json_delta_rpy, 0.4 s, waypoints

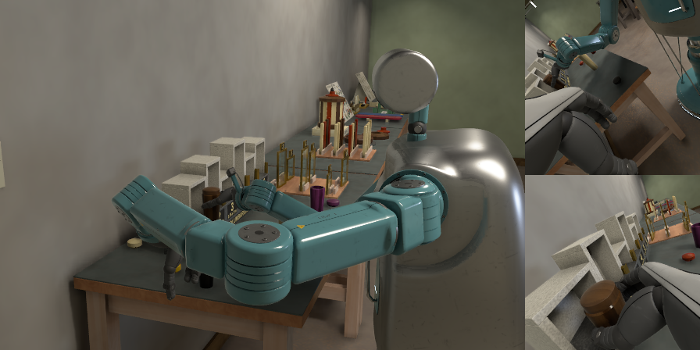R 658 -236 145, 91 1 -41, 1 -100 -1, 41, tips 16 18 124, 21 74 125, 4 75 125. L 499 263 142, 0 0 -100, 9 100 0, 61, tips 15 -9 124, 21 -85 125, 4 -85 125. Base. Camera 45 1150 612, 30 -92 -25, -95 -32 1

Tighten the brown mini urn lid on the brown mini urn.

{"right": {"position": {"x": 30.5, "y": -1.7, "z": -4.4}, "rotation": {"roll": 0.8, "pitch": -0.8, "yaw": -0.5}, "grip": 0.27, "thumb": {"thumb_x": 1.7, "thumb_y": 17.0, "thumb_z": -3.1}, "index": {"index_x": 0.0, "index_y": -9.3, "index_z": -1.6}, "middle": {"middle_x": 0.2, "middle_y": -7.0, "middle_z": -1.6}}, "left": {"position": {"x": 0.3, "y": -0.2, "z": -0.1}, "rotation": {"roll": 0.1, "pitch": -0.1, "yaw": 0.0}, "thumb": {"thumb_x": 0.1, "thumb_y": 0.2, "thumb_z": 0.0}, "index": {"index_x": 0.0, "index_y": -0.3, "index_z": 0.0}, "middle": {"middle_x": 0.0, "middle_y": -0.2, "middle_z": 0.0}}, "base": {"forward": 0.0, "left": -0.2, "turn_left": 0.0}}
